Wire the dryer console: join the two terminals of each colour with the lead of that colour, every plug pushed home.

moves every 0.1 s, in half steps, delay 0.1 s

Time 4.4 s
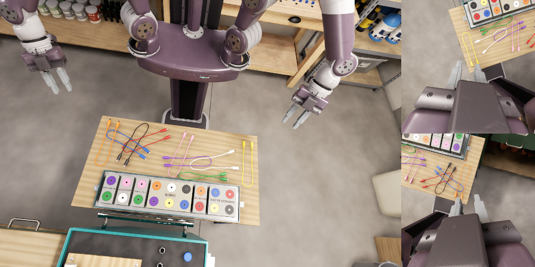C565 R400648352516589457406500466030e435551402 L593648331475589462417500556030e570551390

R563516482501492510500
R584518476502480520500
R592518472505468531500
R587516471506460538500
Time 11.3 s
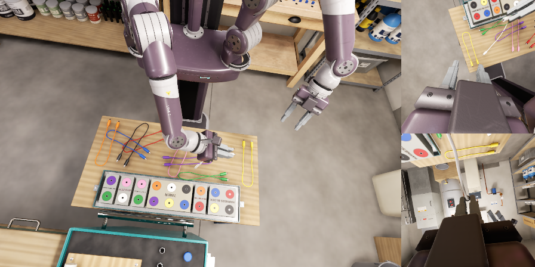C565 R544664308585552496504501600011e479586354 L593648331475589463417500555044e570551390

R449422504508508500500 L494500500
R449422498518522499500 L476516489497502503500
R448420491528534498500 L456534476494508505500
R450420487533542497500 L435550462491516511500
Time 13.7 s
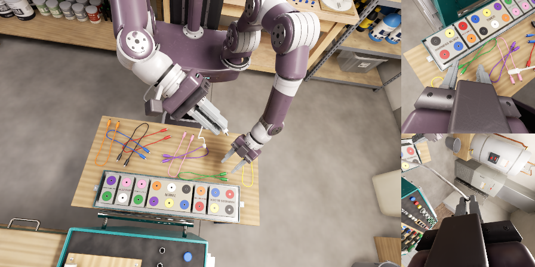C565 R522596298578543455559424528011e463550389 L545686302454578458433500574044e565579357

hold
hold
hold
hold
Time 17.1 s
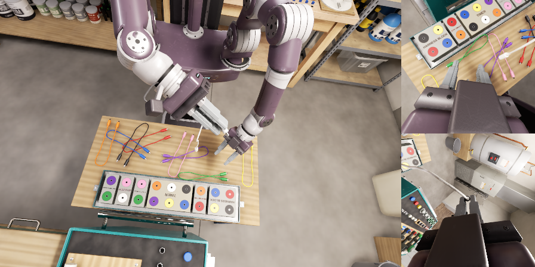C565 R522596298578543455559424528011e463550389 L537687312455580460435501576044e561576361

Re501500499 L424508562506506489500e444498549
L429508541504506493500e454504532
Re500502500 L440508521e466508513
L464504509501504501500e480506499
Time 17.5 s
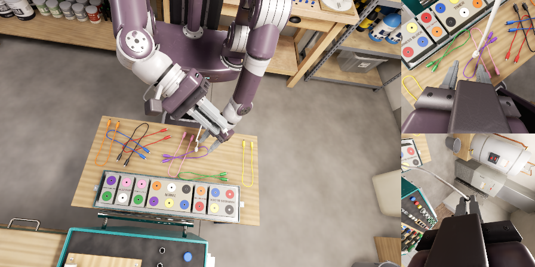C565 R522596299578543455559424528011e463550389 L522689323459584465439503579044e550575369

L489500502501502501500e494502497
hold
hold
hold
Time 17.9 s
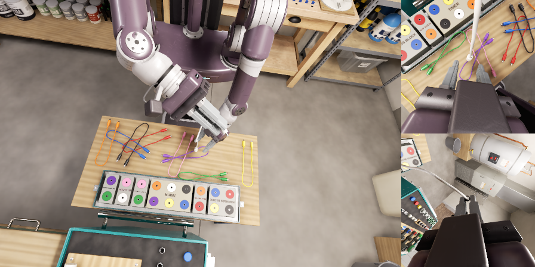C565 R522596298578543455559424528011e463550389 L519689323458584466439502580044e547576369

hold
L499498501
L489500494
L474502484
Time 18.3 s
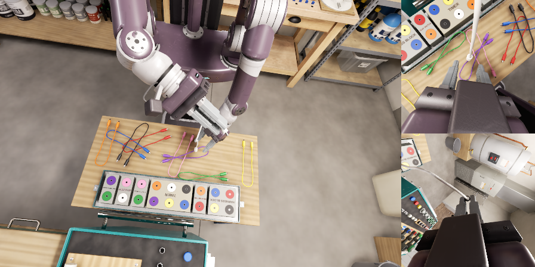C565 R522596298578543455559424528011e463550389 L519689323458584466439502580044e547576369

L472502482
L485500492
L496498501500500500460
L500498503500500500460
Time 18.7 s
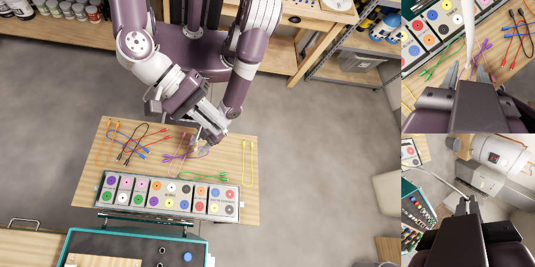C565 R522596298578543455559424528011e463550389 L515690320458584466439502579042e544577367

L501498501500500500474
hold
R484510504503502500500 L500488500499500501500
R457528504504504499500 L499468499499498501500
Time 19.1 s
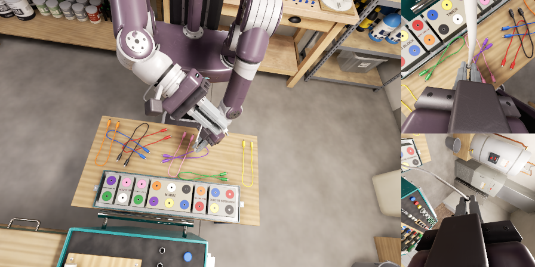C565 R522596298578544455559424528011e463550389 L515690320458584466439502579012e544577367

R430548505517510498500 L488456484500494506500
R408564507534522498500 L473462459498488510500
R395576505548532499500 L463474439497488511500
R391580503557542499500 L459482432494492511500
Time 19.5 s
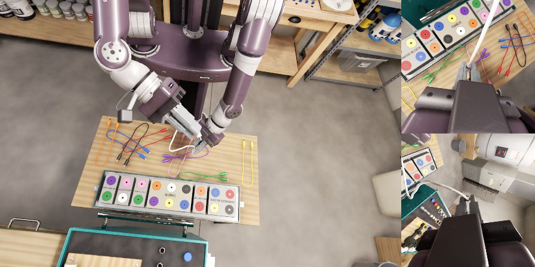C565 R505608299573550454559420507011e460550388 L511682314456582463434499576012e544573368

R391580503562550499500 L456490429494494508500
R391580503561554498500 L454496428493496504500
R391580503558556498500 L452506428494494500500
R391580503555558495500 L449518425497492500500
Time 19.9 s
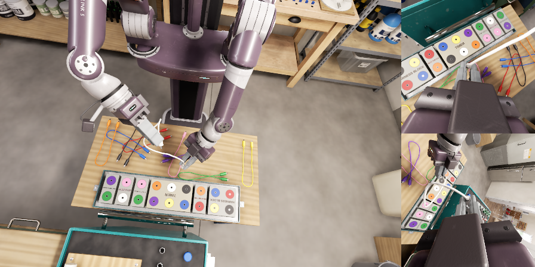C565 R482625299559568456549427452011e455552385 L501681298454578458432499573012e539577361

R392582499551562493500 L454536433499490499500
R397584495548564490500 L465556448500490497500
R413578491543558490500 L478562468499492499500
R433568486533548491500 L493560487500496500500e487558480
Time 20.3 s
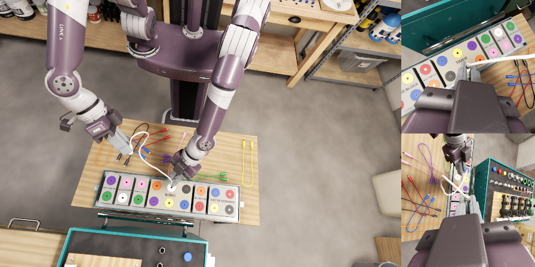C565 R459643298546579461513450414011e448556377 L492691285458579455427500568012e532588352

R458548490520534495500 L500542500e493536487
R483522497509516497500 L503518503e497516494
Le499506499
hold
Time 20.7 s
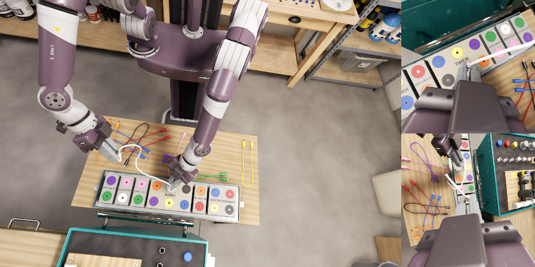C565 R451652296542582462493462408011e443561370 L491699284459579455426500567012e530596349

hold
hold
hold
R504498499 L503500503
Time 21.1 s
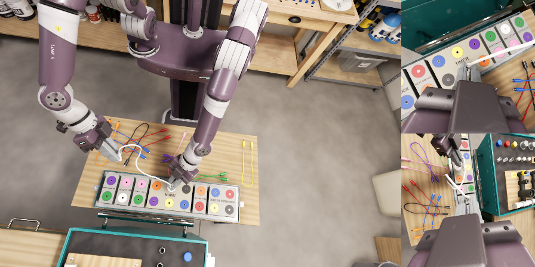C565 R451652296542582462493461408011e443561370 L491699284459579455426500567012e530596349

hold
hold
hold
L503510506
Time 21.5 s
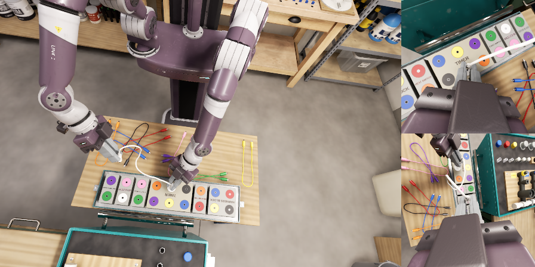C565 R452652296542582462493461408011e443561369 L491699284459579455426500567012e530596349

L503522509
L503518506
L501510504
L501508504
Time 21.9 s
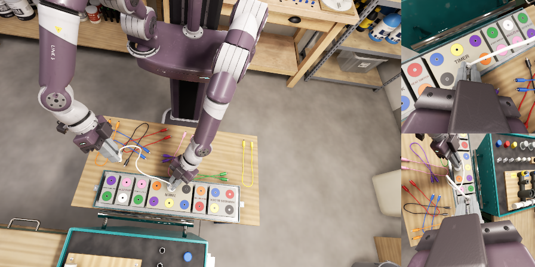C565 R452652296542582462493461408011e443561369 L492702285459579455426500567012e530599349

L501508501
L501508501
L501510501
hold
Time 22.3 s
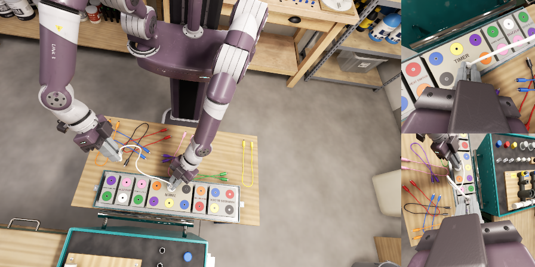C565 R452652296542582462493461408011e443561369 L492703285458579454426500567012e530601349

hold
L501498501500498500500
L501490501
L501488501509500492500
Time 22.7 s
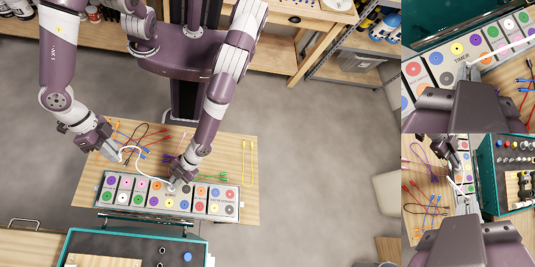C565 R452652296542582462493462408011e443561369 L492703285458579454426500567012e530601349

L503492503516502485500
L501498504512500489500
L501502501
L501506501
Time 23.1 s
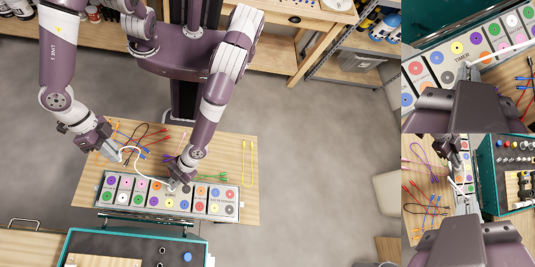C565 R452652296542582462493461408011e443561369 L492702285464585461426500567012e528595345

R503496503 L503508503
L503506503
L503504503
L503504503
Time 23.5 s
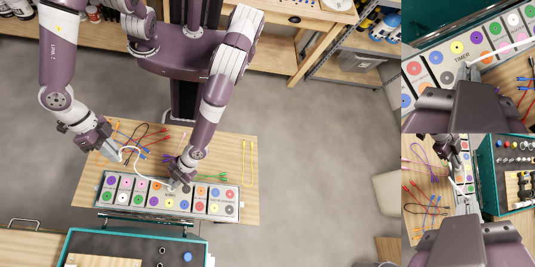C565 R452652296542582462493461408011e443561370 L492703285464584460426500567012e527597345

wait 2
L503504503
L503508503
L503512503
L503516503
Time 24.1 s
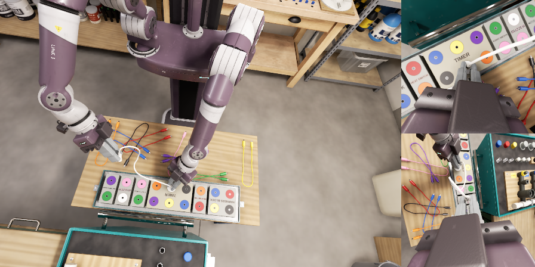C565 R452652296542582462493461408011e443561369 L492704285464584460426500567012e528597345

L503520503
L503524503
L503528503
L503532503
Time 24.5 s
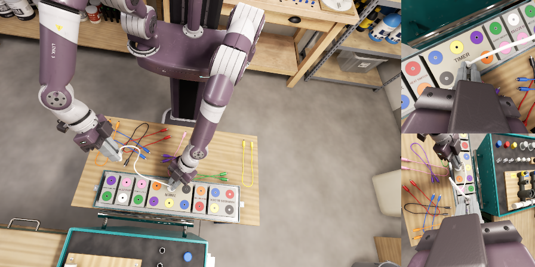C565 R452651297542582462493461408011e443561369 L492704285463584459426500567012e528599345

L501500499501500499500
L501500501503500497500
L501500501
hold
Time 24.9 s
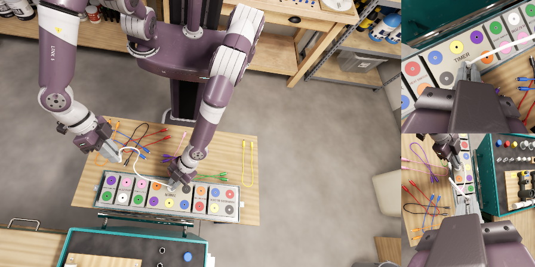C565 R451652295542582463493462408011e443562369 L492704285464584461426499567012e528598345

hold
hold
L503498503501500499500
hold
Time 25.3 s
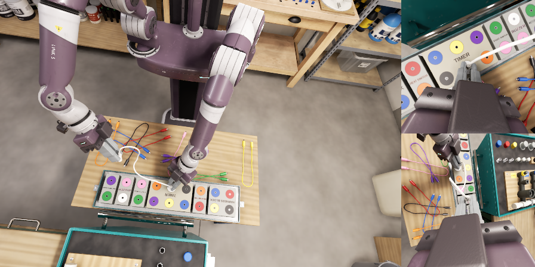C565 R452652296542582462493461408011e443561369 L492704285464584460426500567012e528598345

L504498504501500499500
hold
hold
hold
L504490504
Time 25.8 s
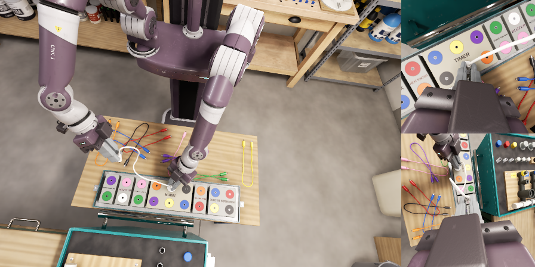C565 R452652296542582462493461408011e443561370 L492704285464585461426500567012e528598345

L504484504
L503476503
L503474503
L501482501
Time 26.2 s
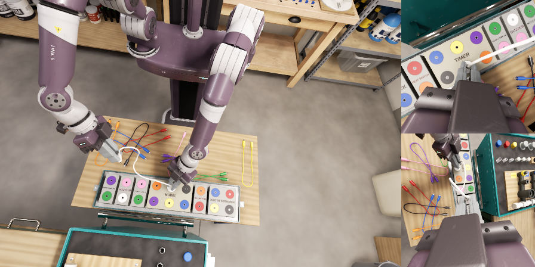C565 R452652296542582462493461408011e443561370 L492702285464585461426500567012e528595345

L500486500
L501492501
hold
hold
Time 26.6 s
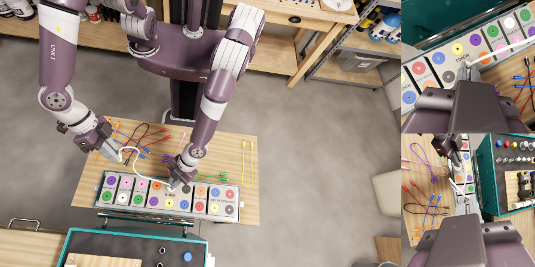C565 R452652296542582462493461408011e443561369 L492699285464585461426500567012e528593345

hold
L500498503
L500498503
hold
hold
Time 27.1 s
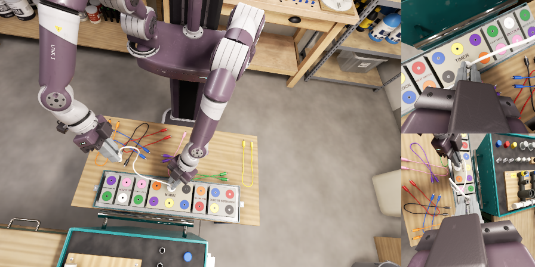C565 R452652296542582462493461408011e443561370 L492699285464585461426500567012e528593345

L501508504493500507500
L500516506487500512500
L501514504490500510500
L503508503
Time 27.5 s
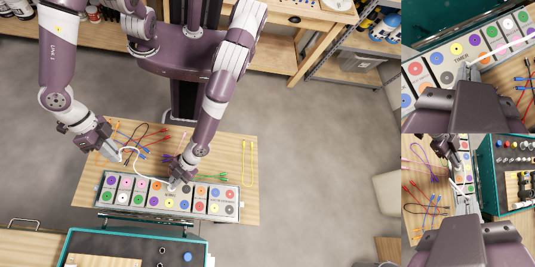C565 R452652296542582462493461408011e443561370 L492701285460581457426500567012e529597348

L501508501
L500508503
L500506503
L501506504
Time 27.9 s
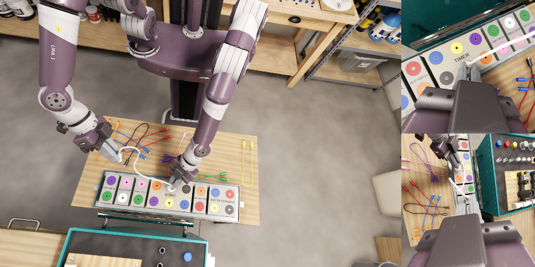C565 R452652296542582462493461408011e443561369 L492703285460580456426500567012e530600349

hold
L500502503500500500500
hold
hold
L500504503
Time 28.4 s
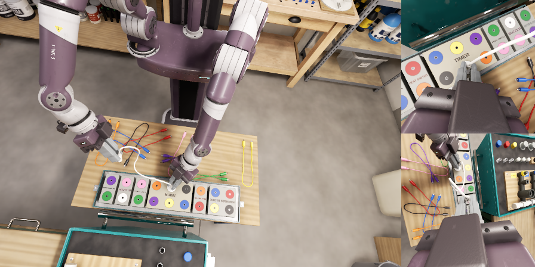C565 R452652296542582462493461408011e443561369 L492704285459580455426500567012e530601349

L498510504
L498514504
L498516504
L498520504
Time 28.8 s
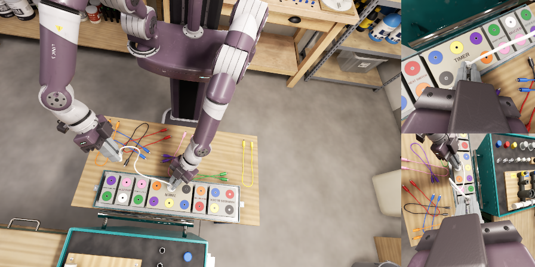C565 R452652296542582462493461408011e443561369 L492704285459579455426500567012e530602350

L498522504
L498524504
L498524504
L498530504
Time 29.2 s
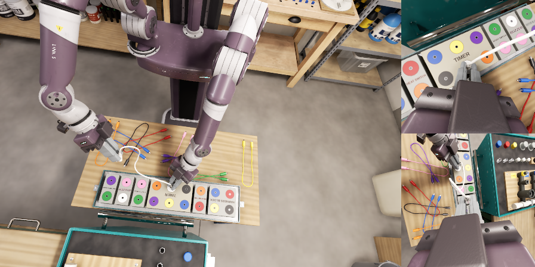C565 R452651296542582462493461408011e443561369 L492706285459579454426500567012e530603350

L498534504
L499502501503500497500
hold
hold
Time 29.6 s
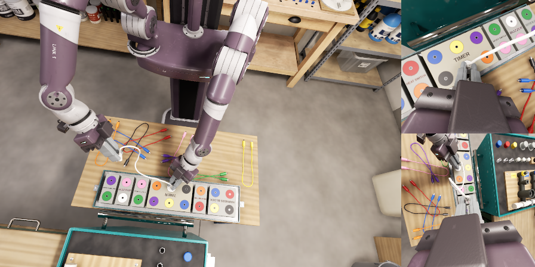C565 R452652296542582462493462408011e443561369 L492706285459579454426500567012e531604350

hold
hold
hold
L498500504503500500500
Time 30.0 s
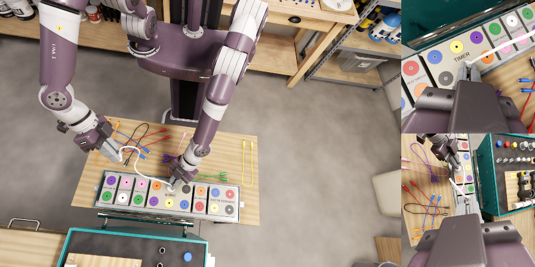C565 R452652296542582462493461408011e443561369 L492706285459579454426500567012e530603350

L498498504
hold
hold
L498498504500502500519
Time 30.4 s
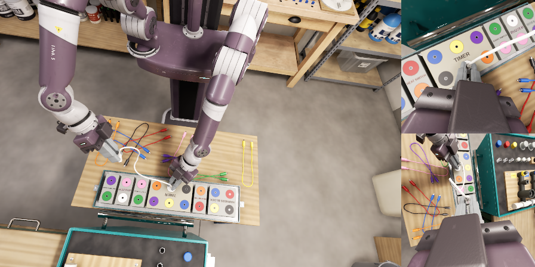C565 R452652296542582462493461408011e443561370 L492706285460580455426500567012e530603350

hold
hold
hold
L508484509
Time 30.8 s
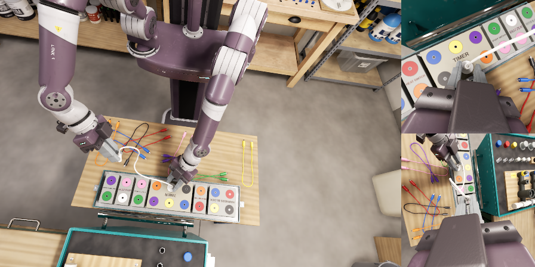C565 R452652296542582462493461408011e443561370 L491705286460580456426500567031e530602350

L519456520
L530426532
L541404544
L553396549
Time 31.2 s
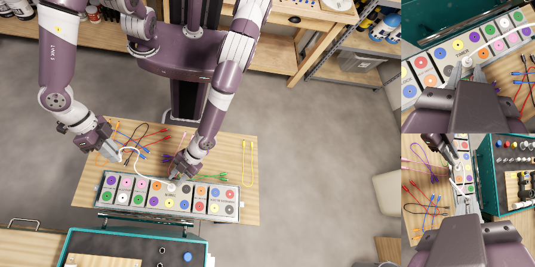C565 R452652296542582462493462408011e443561370 L496694290459580455426500567031e533594354

L566400553500498500500
Re500504497 L580410554e548408551
L594422551
L606438552503500497500
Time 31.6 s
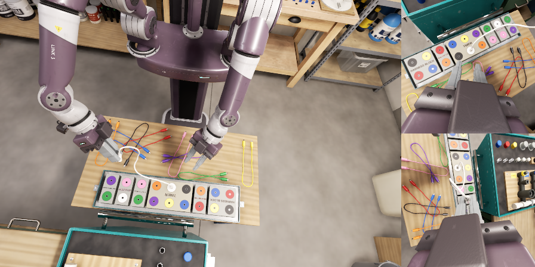C565 R452652296542582462493462408011e443561369 L511673301459579454426500567031e542573366

L614450552506500497500
R499512493501504499500 L621460551507498496500
R494534476506510497500 L623466550507498493500
R489560459512522495500 L624468548509498492500
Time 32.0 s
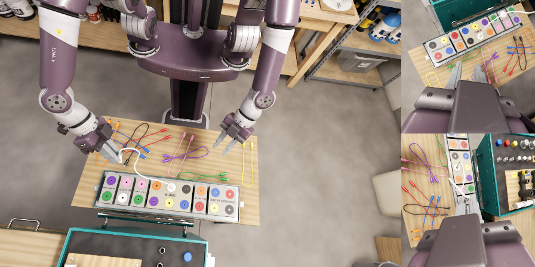C565 R451654295542582463491463408011e443562368 L536663311461581456425500566031e554561376

R485580443517538489500 L624470548512496492500
R482592440523548484500 L624472548513494491500
R482596443525550480500 L626470550510492490500
R482598451525550480500 L627468551509488492500
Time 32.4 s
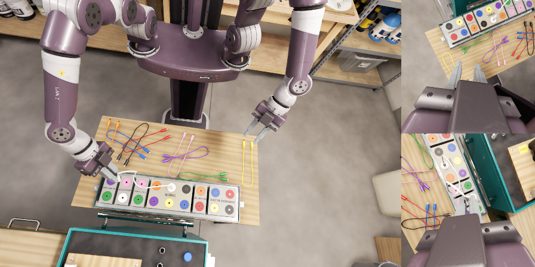C565 R448672282541584464463480409011e439576355 L563656320467586461423499564031e562554384

R483602461525548482500 L626468553509486492500
R490598474520538487500 L616472548507488493500
R495586488 L598476540504492496500
R497558497501506499500 L567484528503496497500
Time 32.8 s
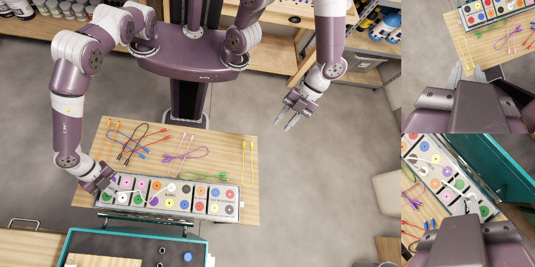C565 R445693274541585466437500423011e436596344 L588649330473588462418500557031e568552390

R500526503 L529492514
hold
L500498503
hold
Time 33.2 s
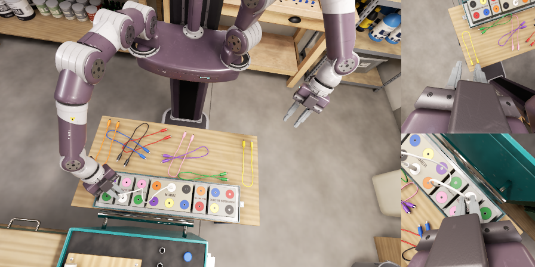C565 R445699274540585466436500424011e435602342 L594648332474589462418500557031e570552391

hold
R499498501
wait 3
R499502499
R499508496
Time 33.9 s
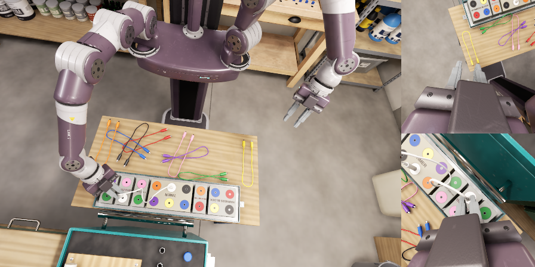C565 R445699274540585466436500424011e435602342 L594648332474589462417500556031e570552391

R499510499
R500508500
R499506501
R500508503
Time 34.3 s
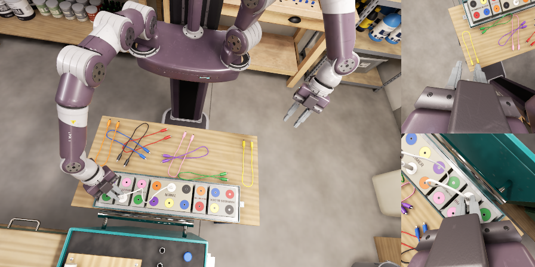C565 R445701273541585466436500423011e435605342 L594648332474589462417500556031e570552391

R500506503
R499504501
R499504501
hold
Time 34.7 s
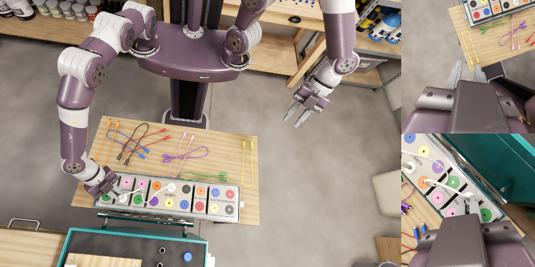C565 R445702273541585466436500423011e435606341 L594648332474589462417500556031e570552391

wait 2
R499506501
R500510500
R500512500
R500516500
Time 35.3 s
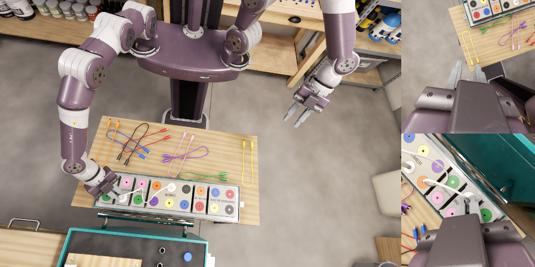C565 R445703273541585466436500423011e435607341 L594648332474589462417500556031e570552391

R499520501
R499520501
R499522501
R500526500
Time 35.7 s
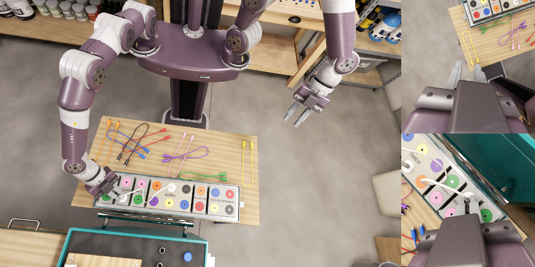C565 R445704273541584465436500423011e434608341 L594648333474589462417500556031e570552391

R500532500
R500536500
R497504497501500501500
hold
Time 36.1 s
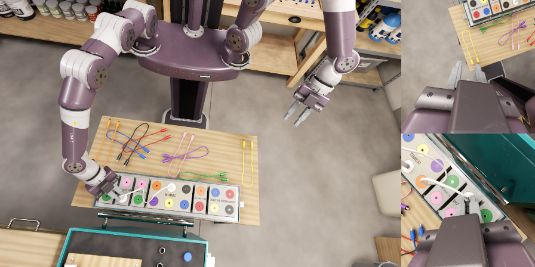C565 R445704273542583464436499423011e434609341 L594648333474589462417500556031e570552391

hold
hold
R499504499500502503500
hold
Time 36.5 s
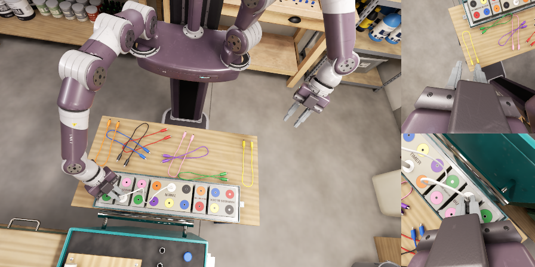C565 R445704273542584465436500423011e434608341 L594648333474589462417500556031e570552391

hold
R500502500
hold
hold
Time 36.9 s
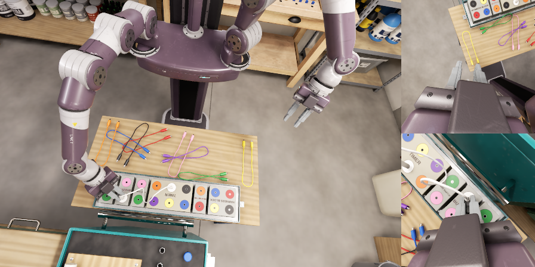C565 R445704273541584465436500423011e435608341 L594648332474589462417500556031e570552391

R499498501500500500500
hold
hold
hold
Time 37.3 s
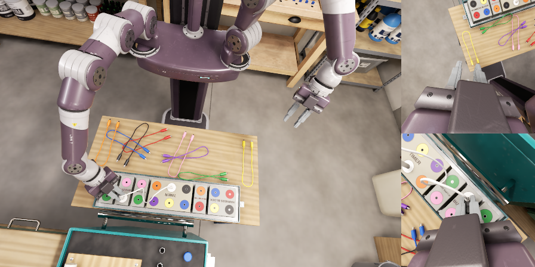C565 R445704273542584466436500423011e435608341 L594648332474589462417500556031e570552391

hold
R499498501500500500519
hold
hold
hold
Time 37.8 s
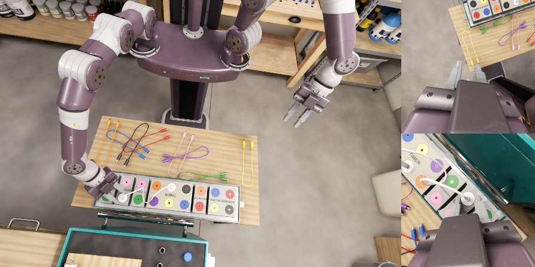C565 R445704273542584466436500423030e434608341 L594648332474589462417500556031e570552391

R496486507 L500500503500500500508
R485460516500502503500
R472432526 L500498503
R462408538
